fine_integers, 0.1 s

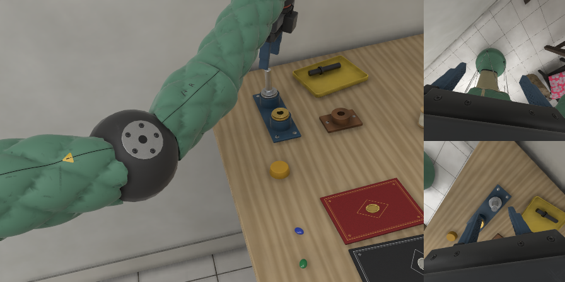R 1055 -295 939, -3 17 -98, 98 21 0, 55. L 442 39 1244, 0 0 -100, 0 -100 0, 110. Camera 361 -791 1438, 52 55 -65, 63 -76 -14
105541,-29464,93896,-18817,-23409,-1686,5542,44249,3856,124358,-31397,13,26,11000

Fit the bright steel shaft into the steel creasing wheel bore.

105611,-29497,94909,-18827,-23409,-1684,5542,44281,3860,124345,-31393,31,42,11000
